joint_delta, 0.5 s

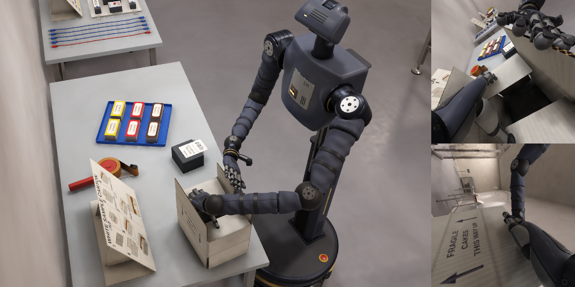R joints 1 15 -38 100 -81 15 53, 471 61 219, 78 42 -46, -6 79 61, 27, tips 56 104 74, 27 140 101, 5 151 105, -17 145 97, -40 125 83. L joints 56 27 -69 63 99 -66 -68, 563 101 177, -6 -2 -100, 0 100 -2, 96, tips 15 37 105, 21 -129 107, 4 -131 108, -13 -130 104, -30 -124 85. Torso joints 869. Base. Camera 1073 1051 1648, -35 -61 -71, -88 47 2

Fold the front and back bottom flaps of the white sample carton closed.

R526481503416542484554501t500500500i499503495m500503496r500499501l500500501 L500496498488500497496500t501499502i500500500m499505503r500499500l500499499 B500500500
